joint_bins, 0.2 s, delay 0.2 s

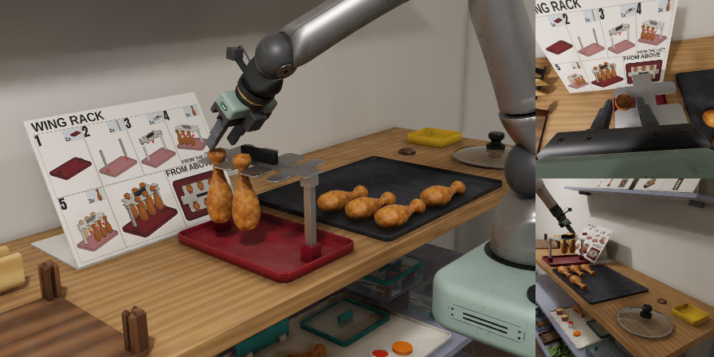R joints -47 14 -4 107 -48 36 78, 520 317 221, 66 1 -75, -1 -100 -2, 43. Torso joints 489. Camera -421 1143 514, 68 -68 -29, -71 -70 -3

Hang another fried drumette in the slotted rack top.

143 114 126 145 160 121 111 99 128
